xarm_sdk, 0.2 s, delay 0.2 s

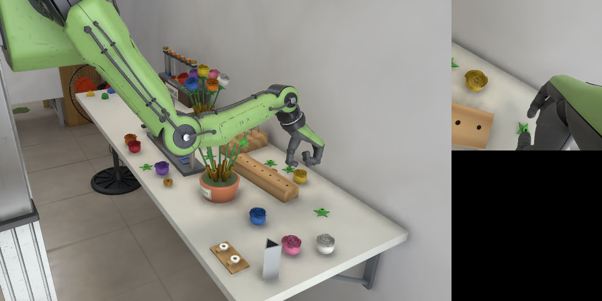R 592 -283 962, -16 -6 -99, 96 -26 -14, 13, tips 17 27 107, 18 66 108, 6 43 74, -10 40 66. Base. Camera -121 -960 1492, 50 74 -45, 83 -55 2
arm.set_servo_cartesian([591.5, -282.8, 961.8, -172.2, 5.7, 75.4])
arm.set_gripper_position(113)
arm.move_thumb(17.1, 26.9, 106.9)
arm.move_index(17.8, 66.3, 108.1)
arm.move_middle(6.3, 43.1, 73.8)
arm.move_ring(-10.1, 40.5, 65.6)
base.move(0.0, 0.0, 0.0)

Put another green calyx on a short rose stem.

arm.set_servo_cartesian([613.4, -344.2, 904.8, -179.0, 0.8, 63.0])
arm.set_gripper_position(115)
arm.move_thumb(17.2, 26.7, 106.9)
arm.move_middle(6.3, 43.2, 73.1)
arm.move_ring(-10.1, 40.5, 65.7)
